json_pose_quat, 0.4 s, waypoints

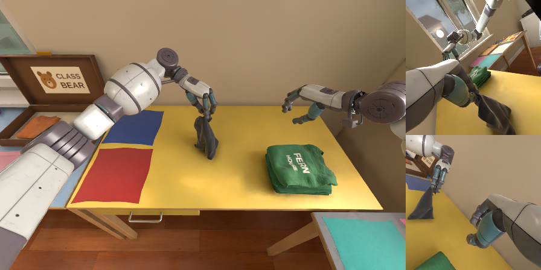R 681 -330 1009, 30 17 -94, 82 46 35, 32, tips 21 32 154, 30 84 155, 6 84 154. L 740 -15 958, -17 -32 -93, 44 82 -36, 0, tips 17 -50 152, 30 -61 155, 5 -60 154. Base. Head 0 48. Camera 203 0 1423, 67 0 -74, 0 -100 0
{"right": {"position": [0.681, -0.330, 1.009], "rotation": [0.088, 0.495, 0.851, 0.152], "gripper": 0.032, "thumb": [0.021, 0.032, 0.154], "index": [0.030, 0.084, 0.155], "middle": [0.006, 0.084, 0.154]}, "left": {"position": [0.740, -0.015, 0.958], "rotation": [0.044, -0.239, -0.953, 0.180], "gripper": 0.000, "thumb": [0.017, -0.050, 0.152], "index": [0.030, -0.061, 0.155], "middle": [0.005, -0.060, 0.154]}, "base": [0.000, 0.000, 0.000], "head": [0.002, 0.837]}

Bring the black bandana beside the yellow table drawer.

{"right": {"middle": [0.006, 0.084, 0.155]}, "left": {"position": [0.695, -0.004, 0.919], "rotation": [0.038, -0.213, -0.962, 0.167], "thumb": [0.023, -0.064, 0.148], "index": [0.029, -0.050, 0.150], "middle": [0.006, -0.055, 0.152]}, "head": [0.004, 0.837]}
